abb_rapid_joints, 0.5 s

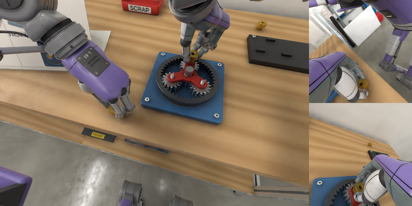R joints 148 13 -100 112 82 -103 133, 474 1 71, 0 1 -100, 79 -62 -1, 19, tips 13 28 125, 24 63 125, 6 63 125, -10 43 56. L joints 144 75 -107 139 121 -60 -49, 309 144 24, 0 0 -100, 25 97 0, 20, tips 15 -28 124, 23 -63 125, 7 -63 125, -10 -43 56. Torso joints 278. Base. Head 15 60. Camera 188 18 303, 49 13 -86, 26 -96 0
T_ROB_R: MoveAbsJ [148.0,12.7,-100.2,111.9,81.8,-102.7,133.2], vmax, fine, tool0;
T_ROB_R: g_MoveTo 19.3;
T_ROB_R: Set_thumb [12.7,28.5,124.5];
T_ROB_R: Set_index [23.6,62.5,125.3];
T_ROB_R: Set_middle [6.0,63.0,124.8];
T_ROB_R: Set_ring [-10.0,43.0,55.9];
T_ROB_L: MoveAbsJ [144.4,74.8,-107.1,139.5,120.6,-60.3,-48.7], vmax, fine, tool0;
T_ROB_L: g_MoveTo 20.4;
T_ROB_L: Set_thumb [15.4,-27.9,124.1];
T_ROB_L: Set_index [23.5,-63.3,125.4];
T_ROB_L: Set_middle [6.7,-63.2,125.5];
T_ROB_L: Set_ring [-9.8,-43.1,55.8];
Set_torso [277.8];
Set_base [0.0,0.0,0.0];
Set_head [15.3,59.8];

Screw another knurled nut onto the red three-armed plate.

T_ROB_R: MoveAbsJ [152.8,-1.3,-112.1,85.1,113.8,-108.6,168.9], vmax, fine, tool0;
T_ROB_R: g_MoveTo 4.4;
T_ROB_R: Set_thumb [14.8,33.8,123.5];
T_ROB_R: Set_index [23.6,61.7,125.3];
T_ROB_R: Set_middle [6.0,61.2,123.9];
T_ROB_R: Set_ring [-10.0,43.1,55.9];
T_ROB_L: MoveAbsJ [144.3,74.7,-107.1,139.4,120.6,-60.2,-48.8], vmax, fine, tool0;
T_ROB_L: g_MoveTo 5.9;
T_ROB_L: Set_thumb [16.3,-39.7,121.2];
T_ROB_L: Set_index [22.5,-56.8,123.6];
T_ROB_L: Set_middle [6.4,-57.5,123.5];
T_ROB_L: Set_ring [-9.8,-43.1,55.7];
